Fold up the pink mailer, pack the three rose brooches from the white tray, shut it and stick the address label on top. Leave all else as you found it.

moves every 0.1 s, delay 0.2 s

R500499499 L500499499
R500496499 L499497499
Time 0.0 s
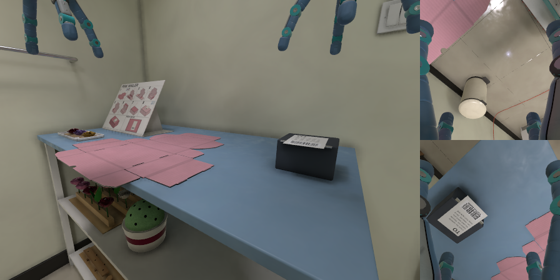C512 R543476318500600500414500551126t500427623i572500623m500572623r428500623e575435254 L437475325500600500585500448126t500573623i573500623m500427623r427500623e375450299 E531513

R499491499e503504504 L499491499e500494500
R499484499e503503506 L499484499e499485499
R500479499e501497505 L500478499e499478497
R500474499e497493504 L500475498e500475497
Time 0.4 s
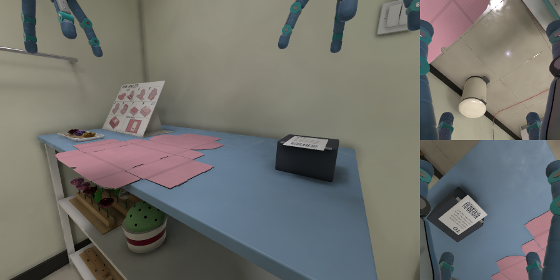C512 R543475318500600500414500551126t500427623i572500623m500572623r428500623e576438255 L437475325500600500585500448126t500573623i573500623m500427623r427500623e375451299 E531513

R499473499e496490503 L500473499e501474497
R499476499e496488502 L500476500e500476497
R500480499e498488501 L499480499e499479497
R499480500e498487501 L499480499e499478497
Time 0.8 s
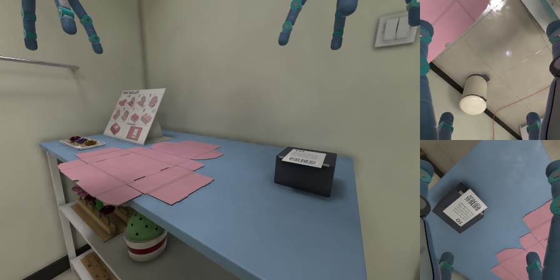C512 R543473318500600500414500551126t500427623i572500623m500572623r428500623e575444257 L437473325500600500585500448126t500573623i573500623m500427623r427500623e376449298 E531513

R499479500e497486501 L500478500e499476497
R500478499e497486501 L500478500e499476497
R500478499e497485501 L500478499e499475497
R500477500e497484501 L500477499e499474496
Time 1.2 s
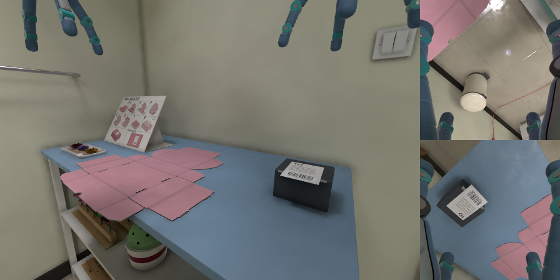C512 R543474318500600500414500551126t500427623i572500623m500572623r428500623e574447257 L437474325500600500585500448126t500573623i573500623m500427623r427500623e376448297 E531513

R499476500e496484501 L500476499e500473496
R499478499e497485501 L500477500e500474496
R500480499e497486501 L500479500e500476496
R500482500e497489502 L499482499e499478497
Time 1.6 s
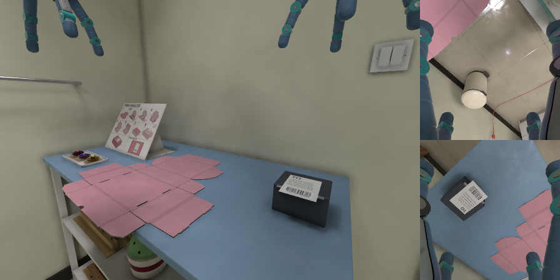C512 R543475318500600500414500551126t500427623i572500623m500572623r428500623e572450258 L437474325500600500585500448126t500573623i573500623m500427623r427500623e376447296 E531513

R500487500e500492502 L499487499e498481498
R500493499 L500493500e498489499
Le500496499
R500498500
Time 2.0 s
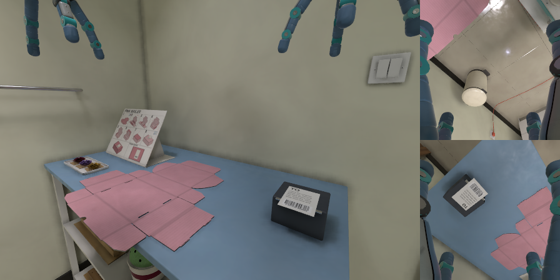C512 R543477318500600500414500551126t500427623i572500623m500572623r428500623e571453258 L437476326500600500585500448126t500573623i573500623m500427623r427500623e376445294 E531513

hold
hold
E500501
E494514
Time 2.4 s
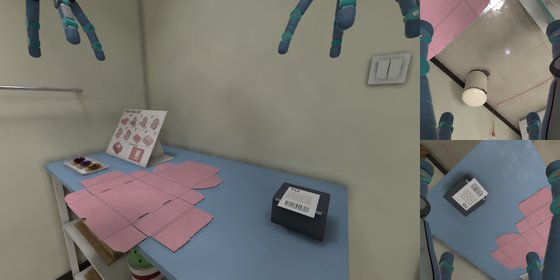C512 R543477319500600500414500551126t500427623i572500623m500572623r428500623e571453258 L437476326500600500585500448126t500573623i573500623m500427623r427500623e376444294 E531513

E484538
E473564
E469574
E474561
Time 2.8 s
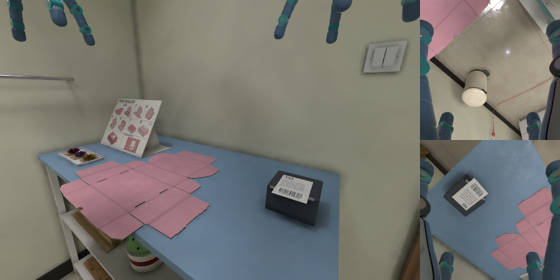C517 R540475320500600500412500548126t500427623i572500623m500572623r428500623e570451261 L434474323500600500587500451126t500573623i573500623m500427623r427500623e373442289 E529517

hold
hold
hold
hold
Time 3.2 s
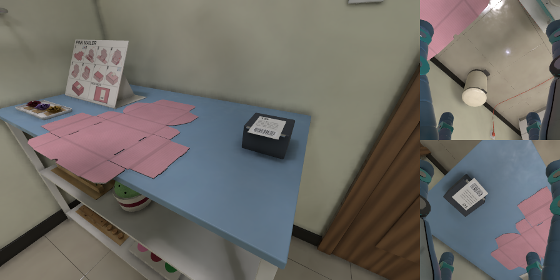C531 R530469325500600500408500538126t500427623i572500623m500572623r428500623e566446270 L424469317500600500592500460126t500573623i573500623m500427623r427500623e367437277 E523531

hold
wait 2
B499500502
B496500509
B492500520
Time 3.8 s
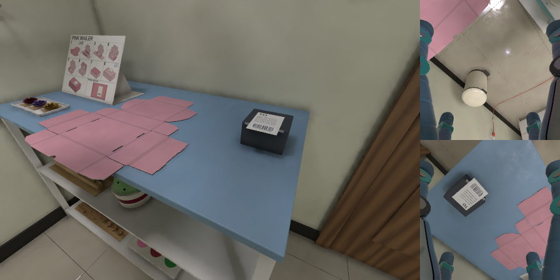C532 R530469326500600500407500538126t500427623i572500623m500572623r428500623e566445270 L424469317500600500592500461126t500573623i573500623m500427623r427500623e367437277 E523532

R498498497 L498498496 B487500532
B483501542
R498498498 B479502552
L499499500 B475502563
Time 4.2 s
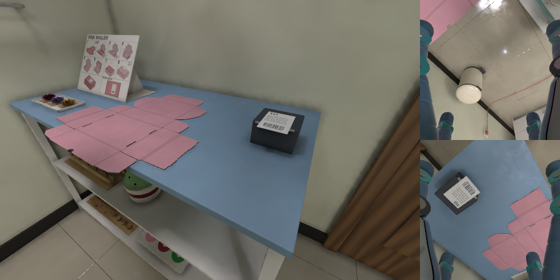C532 R529469326500600500407500538126t500427623i572500623m500572623r428500623e566446270 L423469317500600500592500461126t500573623i573500623m500427623r427500623e367437277 E523532

R499499500 B472503575
L498499498 B470504586
B467504598
R499499500 B466505606
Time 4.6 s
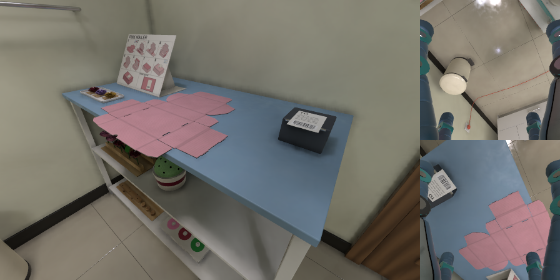C532 R529469326500600500407500538126t500427623i572500623m500572623r428500623e566445270 L423469317500600500592500461126t500573623i573500623m500427623r427500623e367438277 E523532

L499498498 B466507607
R500499500500499500500 B467508609
R500499500 B468509609
B469511608
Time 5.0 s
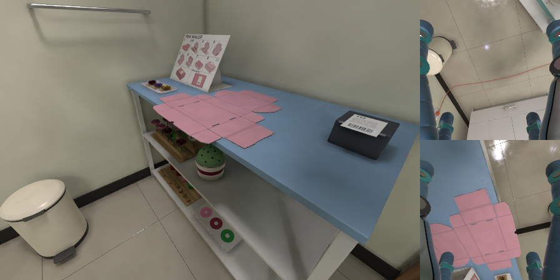C532 R529469326500600500407500538126t500427623i572500623m500572623r428500623e567445270 L423469317500600500592500461126t500573623i573500623m500427623r427500623e369438283 E523532

B471512603
B474514598
B476516593
B479517585
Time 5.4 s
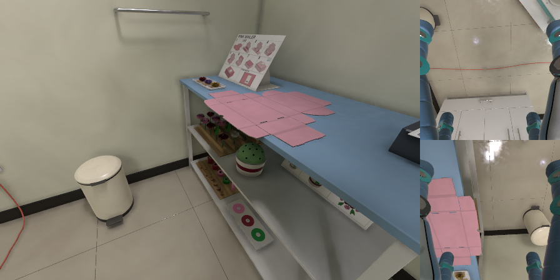C532 R529469326500600500407500537126t500427623i572500623m500572623r428500623e567445270 L423469317500600500592500461126t500573623i573500623m500427623r427500623e369438282 E523532

B482518574
L501499501 B485520565
R501500500 B489520556
R501499499 L501499501 B494521543
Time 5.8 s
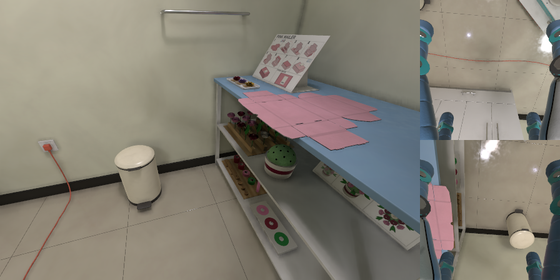C532 R529469326500600500407500537126t500427623i572500623m500572623r428500623e566445270 L423469317500600500592500461126t500573623i573500623m500427623r427500623e368438280 E523532

R501499500500501500500 B499523527
B505523514
L501499501 B513524507
L501499501 B521525501
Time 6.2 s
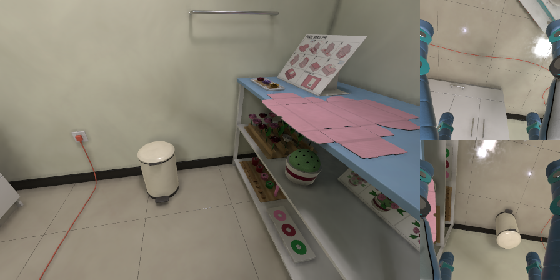C532 R529469326500600500407500538126t500427623i572500623m500572623r428500623e566446269 L423469317500600500592500461126t500573623i573500623m500427623r427500623e368438278 E523532

R502500502 B528524505
B535524513
B542525520
B549526526
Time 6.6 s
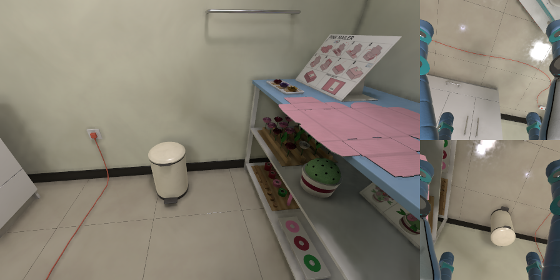C532 R529469326500600500408500538126t500427623i572500623m500572623r428500623e566446268 L423469317500600500592500461126t500573623i573500623m500427623r427500623e367437277 E523532

B555526532
B559527536
R499499500 L499499500 B563527540
B567529542
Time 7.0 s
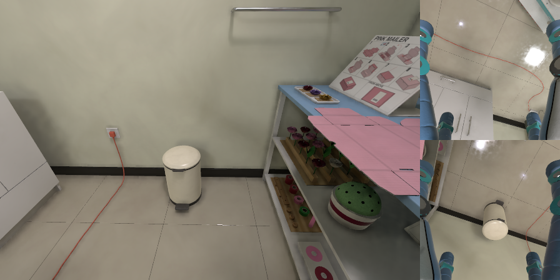C532 R529469326500600500408500538126t500427623i572500623m500572623r428500623e566446266 L423469317500600500592500461126t500573623i573500623m500427623r427500623e367437277 E523532

B570530545
B571530547
B572532548
R499498500 L499499499 B572533546
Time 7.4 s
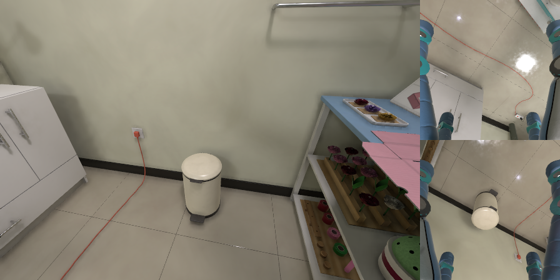C532 R529469326500600500408500538126t500427623i572500623m500572623r428500623e565446265 L423469317500600500592500461126t500573623i573500623m500427623r427500623e367437276 E523532

B570534545
B568535543
B566536539
B562537536
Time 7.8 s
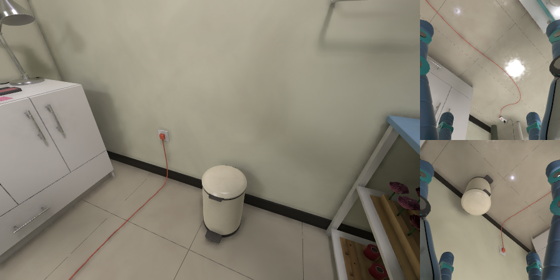C532 R529469326500600500408500538126t500427623i572500623m500572623r428500623e565445265 L423469317500600500592500461126t500573623i573500623m500427623r427500623e366438276 E523532

B557538533
B553539527
B548540521
B543541515
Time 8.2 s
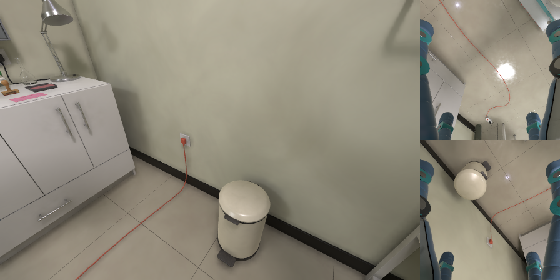C532 R529469326500600500408500538126t500427623i572500623m500572623r428500623e565445270 L423469317500600500592500461126t500573623i573500623m500427623r427500623e367438277 E523532

B538542509
B532542503
R499498497 L500498498 B525543496
B518543488
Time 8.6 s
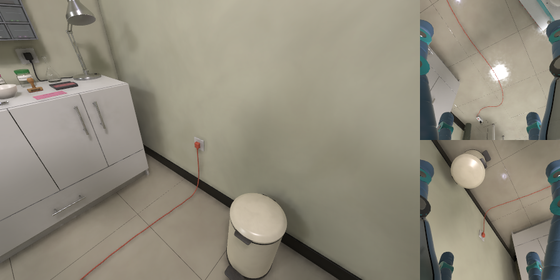C532 R529469326500600500407500538126t500427623i572500623m500572623r428500623e565445268 L423469317500600500592500461126t500573623i573500623m500427623r427500623e367437276 E523532

R500498497
B507544475
B505543480
B505543483
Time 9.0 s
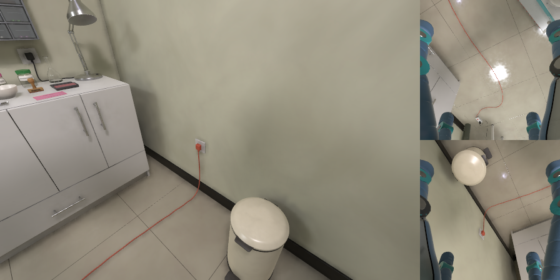C532 R529469326500600500408500538126t500427623i572500623m500572623r428500623e565446271 L423469317501600500592499461126t500573623i573500623m500427623r427500623e366437275 E523532

B506542478
B507541473
B508541463
B509540454
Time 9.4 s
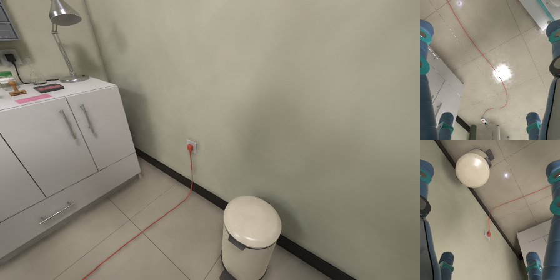C532 R529469326500600500407500538126t500427623i572500623m500572623r428500623e565446270 L423469317500600500592500461126t500573623i573500623m500427623r427500623e367437276 E523532

R501499500 L501499501 B509539448
R501499500 B510538438
B510537437
L500499499 B511535432
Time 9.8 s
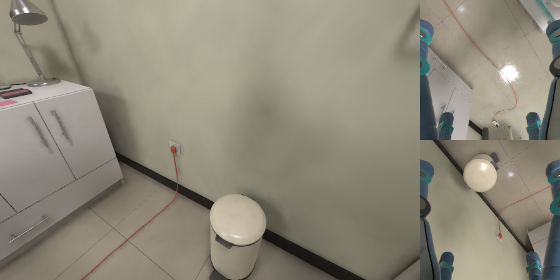C532 R530469326500600500408500538126t500427623i572500623m500572623r428500623e565446272 L423469317500600500592500461126t500573623i573500623m500427623r427500623e366437274 E523532

B511533427
B512532421
L501499500 B513530416
R500499499 B513528409
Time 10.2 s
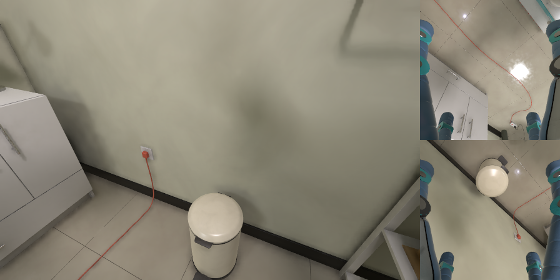C532 R530469326500600500408500538126t500427623i572500623m500572623r428500623e565446272 L424469317500600500592500461126t500573623i573500623m500427623r427500623e366436273 E523532

R501499500 B512527400
B512524395
L501498500 B511522397
R499499499 L500499500 B510519393
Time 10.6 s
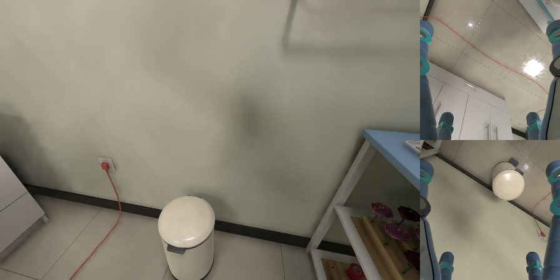C532 R530469326500600500408500538126t500427623i572500623m500572623r428500623e565446272 L424469317500600500592500461126t500573623i573500623m500427623r427500623e366436272 E523532

B510516394
B509513396
B509511396
B509507398
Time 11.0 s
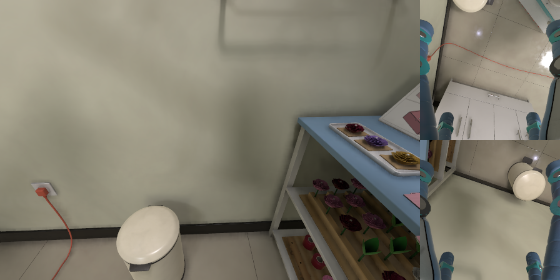C532 R530469325500600500408500538126t500427623i572500623m500572623r428500623e567446270 L424469317500600500592500461126t500573623i573500623m500427623r427500623e368436277 E523532

B509504400
B509501403
B510498407
R500498499 B511495412
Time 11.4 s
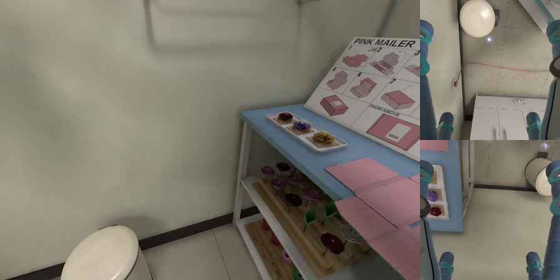C532 R530469325500600500408500538126t500427623i572500623m500572623r428500623e565446272 L424469317500600500592500461126t500573623i573500623m500427623r427500623e366436272 E523532

B512492416
B512490420
B512487427
B512485436
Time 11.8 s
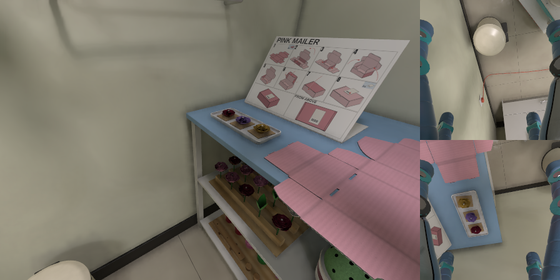C532 R530469325500600500408500538126t500427623i572500623m500572623r428500623e565446272 L424469317500600500592500461126t500573623i573500623m500427623r427500623e366436271 E523532

L500499499 B511482447
B509480452
R499499499 B508478456
B506475461
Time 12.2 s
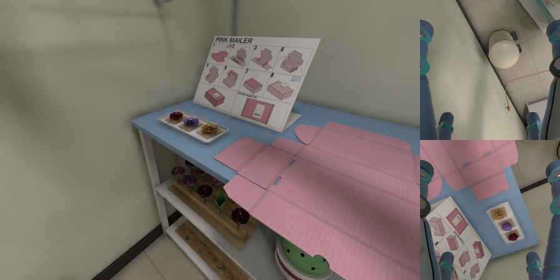C532 R530469325500600500408500538126t500427623i572500623m500572623r428500623e565446271 L424469317500600500592500461126t500573623i573500623m500427623r427500623e366436272 E523532

B505473465
B504472468
B504470473
L500499499 B503468478
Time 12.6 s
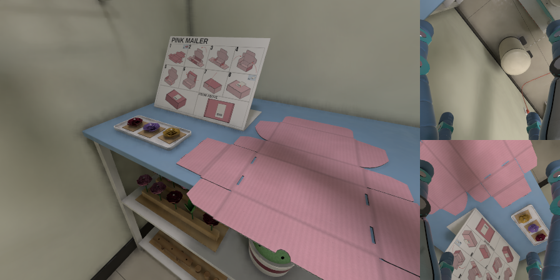C532 R530469325500600500407500538126t500427623i572500623m500572623r428500623e566446271 L424469317500600500592500461126t500573623i573500623m500427623r427500623e366436274 E523532

L500499499 B501466484
B500465488
R497497497 B500464486
B499464488
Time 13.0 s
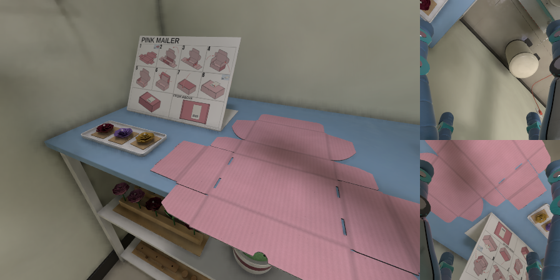C532 R530469325500600500408500538126t500427623i572500623m500572623r428500623e566446270 L424469317500600500592500461126t500573623i573500623m500427623r427500623e367436275 E523532

B499463492
L498498498 B498463491
hold
hold
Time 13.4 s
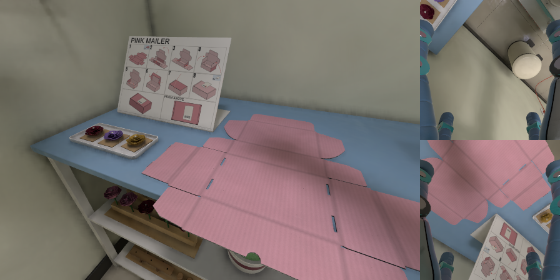C532 R530469326500600500408500538126t500427623i572500623m500572623r428500623e566446270 L424469317500600500592500461126t500573623i573500623m500427623r427500623e367436276 E523532

hold
hold
hold
hold
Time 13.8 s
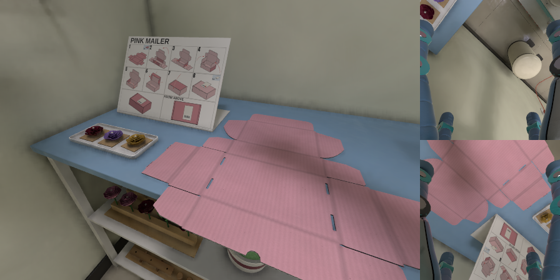C532 R530469325500600500408500538126t500427623i572500623m500572623r428500623e566446270 L424469317500600500592500461126t500573623i573500623m500427623r427500623e367436276 E523532

hold
R500499500
hold
hold
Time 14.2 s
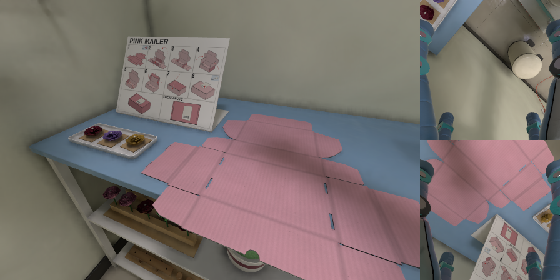C532 R530469325500600500408500538126t500427623i572500623m500572623r428500623e566446270 L424469317500600500592500461126t500573623i573500623m500427623r427500623e367436277 E523532

B500500500 E496500
E477500
E449500
E424500
